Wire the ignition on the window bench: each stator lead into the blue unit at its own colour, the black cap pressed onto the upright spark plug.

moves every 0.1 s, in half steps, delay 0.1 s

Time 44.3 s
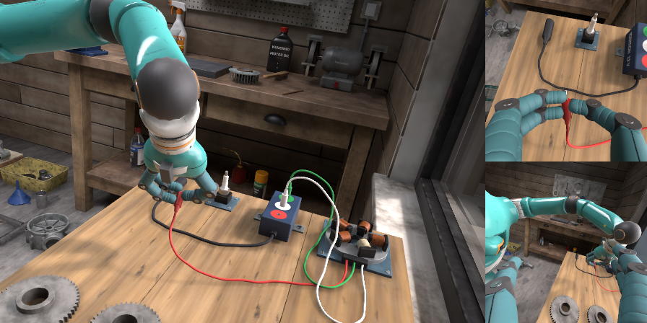C523 R433536317513508599596474490126t500425646i512574647m488574647e366577255 L486580380502589546599503489003t500511629i512493630m488490630e450515417

L477512494484466501500
L479512494484466499500
L481514495485466496500
L481516495485466496500
L481514495485466496500
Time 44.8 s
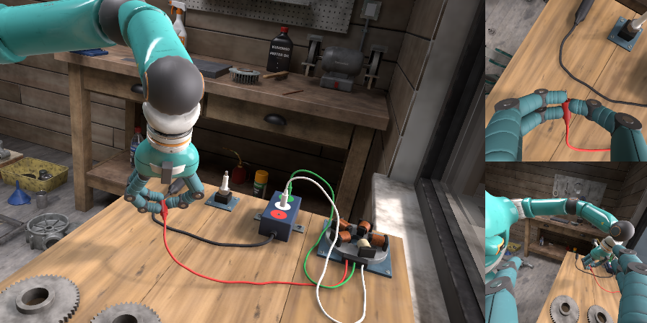C523 R433536317513508599596474490126t500425646i512574647m488574647e366577255 L479584378491594532598502521003t500511629i512493630m488490630e451517424

L483514497485466496500
L483514497487466494500
L485516496487466494500e499494531
L485516496487466494500
L486514498488464492500
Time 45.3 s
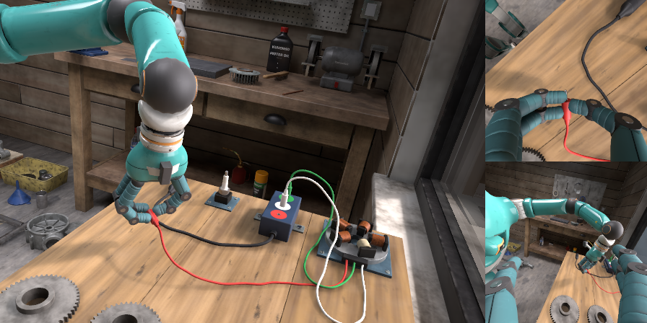C523 R433536317513508599596474490126t500425646i512574647m488574647e366578255 L475588376488598515586502551003t500511629i512493630m488490630e452517433

L487514498490464491500
L489516498490466491500
L489518498490466491500
L490516500492464489500
L492516499492464489500
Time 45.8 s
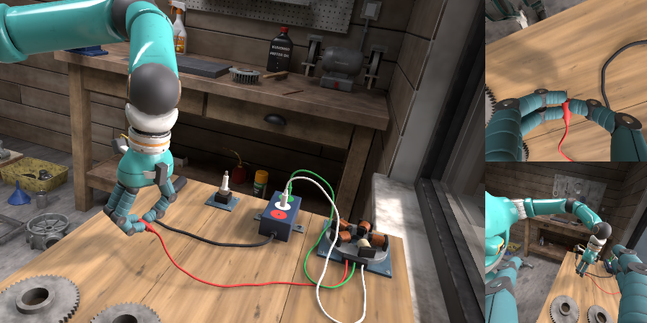C523 R433536317513508599596474490126t500425646i512574647m488574647e366578255 L472593375494600503564501577003t500511629i512493630m488490630e451516441

L494518499492466489500
L494524499494468489500
L494530499496470490500
L496530499497482494500
L500524500
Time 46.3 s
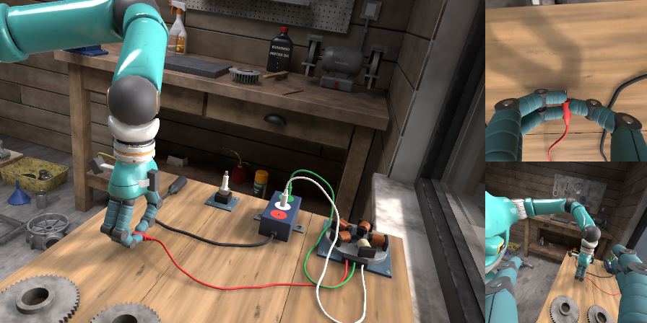C523 R433536317513508599596474490126t500425646i512574647m488574647e366578255 L470599375504600498538501592003t500511629i512493630m488490630e451516445

L500514500
hold
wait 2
Lt500493496i500504499m500509495
Lt500500501i500501500m500501500
Lt500502500i500499500m500499500
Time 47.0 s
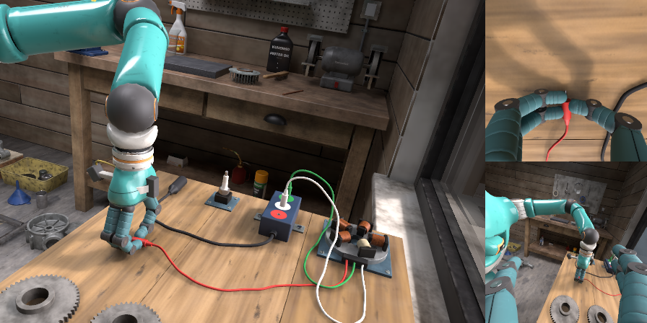C523 R433536317513508599596474490126t500425646i512574647m488574647e366578255 L470601375504600497537501593003t500512629i512493629m488490630e451518444

Lt500502500i500497500m500497500
Lt500503499i500495500m500496499
Lt500506500i500491501m500493500
Lt500507500i500491501
Lt500506500i500494501
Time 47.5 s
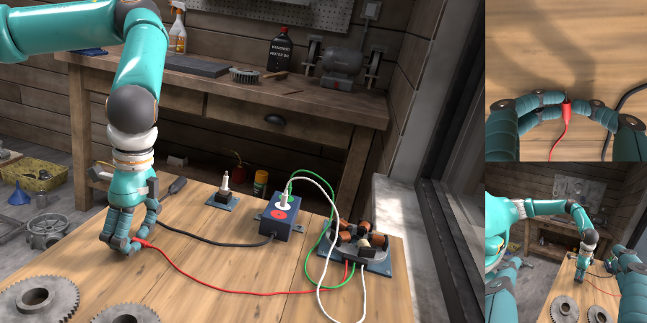C523 R433536317513508599596474490126t500425646i512574647m488574647e366578255 L470602375504600497537501593012t500516629i512488629m488486630e451518444

Lt500505501
Lt500502501i500498501
L500488500t500499501
L502468500503500504500
L500450500503508508500t500497500
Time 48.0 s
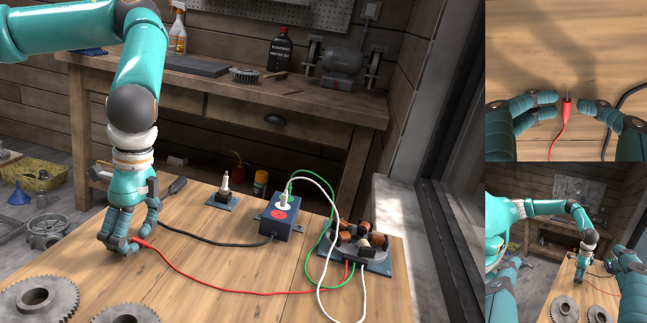C523 R433536317513508599596474490126t500425646i512574647m488574647e366578255 L470601375504600498538501593023t500522630i512482630m488482631e451517445

L498440502503522506500e492474501
L498452502503548504500e494478499
L498476500502580502500
L500496500502600500500
L500502500500606500500
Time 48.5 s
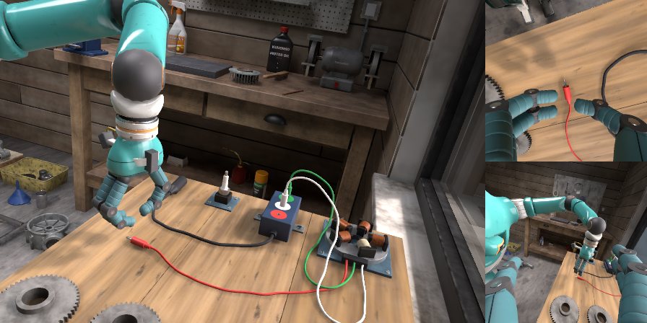C523 R433536317513508599596474490126t500425646i512574647m488574647e366577255 L470589375500600500575500566020t500519630i512482631m488482631e450514445

L500502500500606502500
L500500500502606500500
L500500500500606500500e502504498
L500500500500608500500
L500500500500608500500
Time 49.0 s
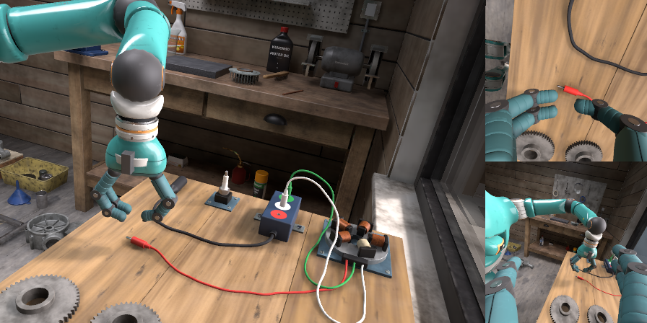C523 R433536317513508599596474490126t500425646i512574647m488574647e366577255 L470589375499600500596501471020t500519630i512482631m488482631e451517446

L500502500500606500500
L500500500500606500500
L500500500502606500500e502508500
L500500500500606500500
L500500500500606500500
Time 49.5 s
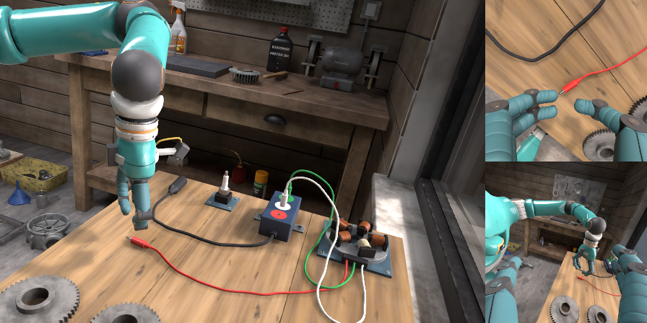C523 R433536317513508599596474490126t500425646i512574647m488574647e366577255 L470589375500600501536501407020t500519630i512482631m488482631e452519446

L500500500501590504500e502506498
L498500500502558514500
L498500500505530515500
hold
L500500500500502502500
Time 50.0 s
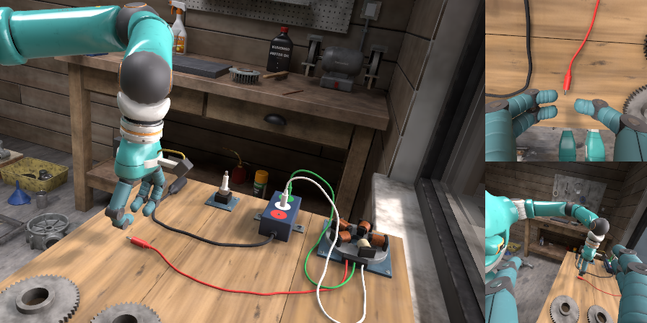C523 R433536317513508599596474490126t500425646i512574647m488574647e366577255 L469589375492600503468501405020t500519630i512482631m488482631e452522444

hold
hold
L512524498500506500500t500499499i500501499m500501499
L521548494500510500500t500497498i500503498m500503498
L519552493500508500500t500499499i500501499m500501499
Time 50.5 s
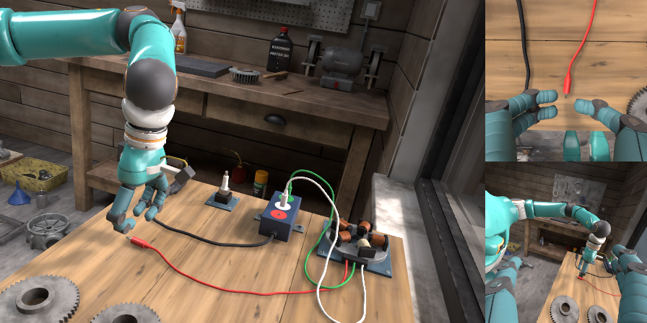C523 R433536317513508599596474490126t500425646i512574647m488574647e366577255 L471593375492600503465500406019t500519629i512482630m488482630e453523444

L513542494500506500500t500497499i500503499m500503499
L506534497t500495498i500504499m500504499
L502526500t500501501i500500501m500500501
L500514500
Li500497502
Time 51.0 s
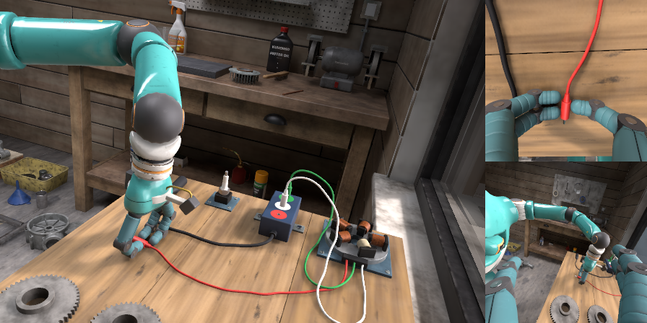C523 R433536317513508599596474490126t500425646i512574647m488574647e366577255 L473602374492600504461500408013t500515628i512486628m488485630e454529441

hold
Lt500503502i500496503
Lt500497502i500501503m500504501
Lt500496501i500503502
Lm500505500
Lt500496500i500504501m500506499
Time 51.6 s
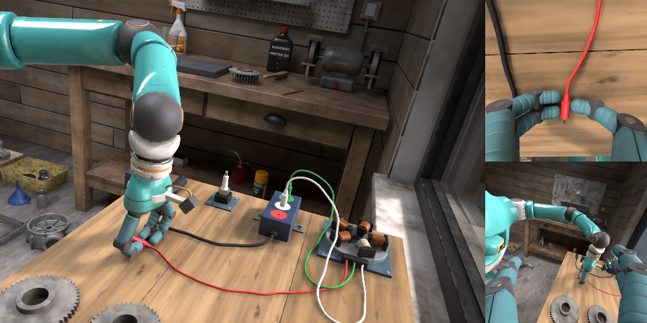C523 R433536317513508599596474490126t500425646i512574647m488574647e366577255 L473602374492600503461500408010t500514629i512487630m488487631e454529441

Lt500502500i500504501m500500499
hold
Lt500499499i500500501m500502498
Lt500496498i500500499m500505498
Lt500493497i500501499m500506498
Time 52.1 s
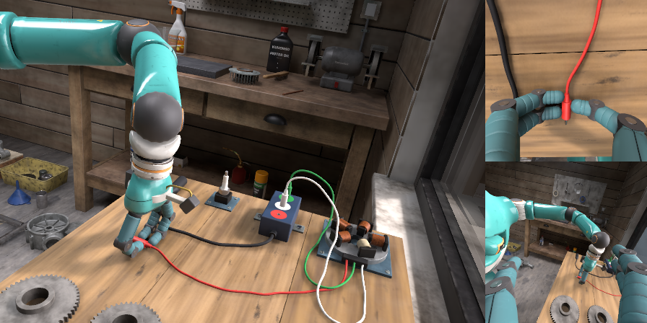C523 R433536317513508599596474490126t500425646i512574647m488574647e366577255 L473602374492600504462500408008t500514629i512490629m488488630e454529441

L498506500i500502499
Lt500495498i500503500
Lm500505498
hold
L500500500500498500500t500494497i500505499m500506497
L502480502499488496500t500489494i500508497m500510495
L505456503499474492500t500486491i500511495m500513493
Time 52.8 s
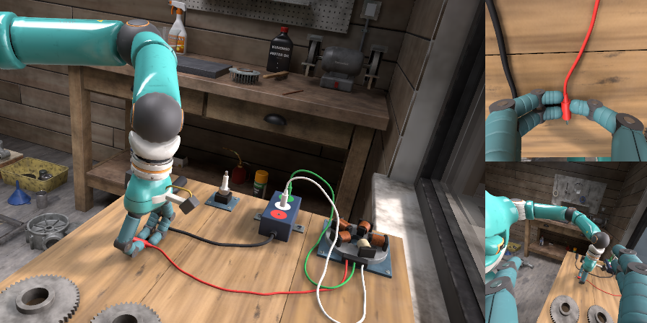C523 R433536317513508599596474490126t500425646i512574647m488574647e366577255 L473602374493600504462500408006t500512628i512489629m488489630e454529441

L507444505496468487500t500486491i500511494m500514493e493460519
L509448507497468482500t500486491i500511494
L515448507498470478500i500511494
L519450507498472476500
L526446508500472476500
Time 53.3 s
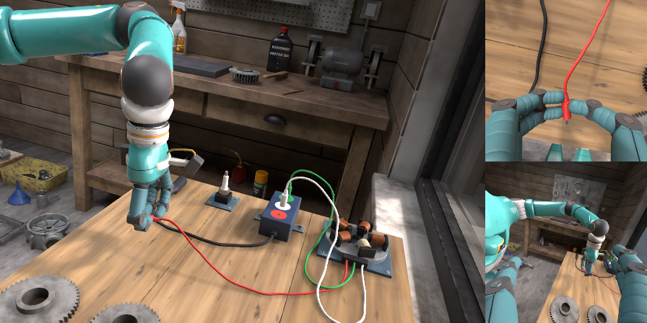C523 R433536317513508599596474490126t500425646i512574647m488574647e366577255 L476589375506600501488502401004t500511628i512490629m488490630e452520446

L530444511502474473500
L535444512503476471500
L539444514505476471500
L545444515507478470500
L549448516509480468500e491470483
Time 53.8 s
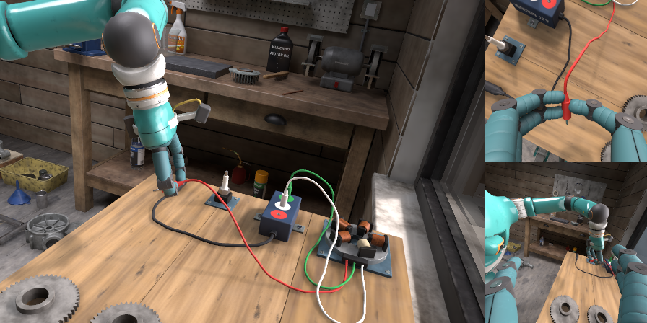C523 R433536317513508599596474490126t500425646i512574647m488574647e366577255 L487572379534594509516503401004t500511628i512490629m488490630e449510446

L554452519511482468500e491472483
L556456519511484468500
L558464518513484467500
L560474520515484467500
L562482520515486467500
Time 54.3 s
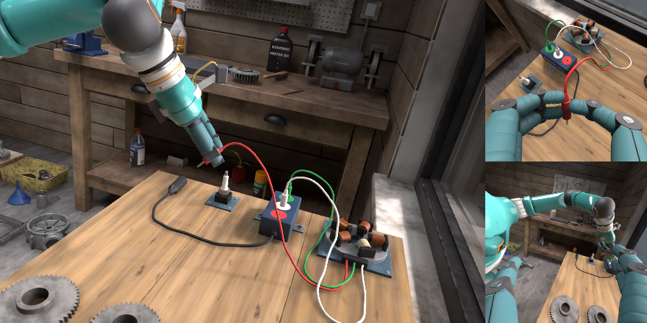C523 R433536317513508599596474490126t500425646i512574647m488574647e366577255 L501560384555580524532506406004t500511628i512490629m488490630e448506441

L562490520515488469500
L561500522517488469500
L558510520519488466500
L556520517519490468500
L551528516519490468500
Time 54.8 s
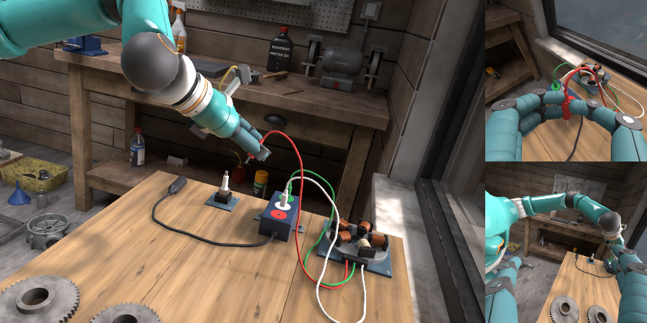C523 R433536317513508599596474490126t500425646i512574647m488574647e366577255 L519558391572555543546508412004t500511628i512490629m488490630e450509433

L547536514521490468500
L541546513521490470500
L535552512522492472500
L528556509522492472500
L517554503518494477500
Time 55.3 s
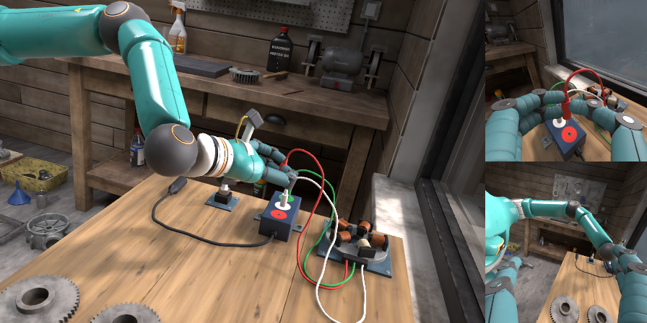C523 R433536317513508599596474490126t500425646i512574647m488574647e366577255 L531568395578524558557510419004t500511628i512490629m488490630e452523420

L508548501514496485500
L502528502507498493500
hold
hold
hold
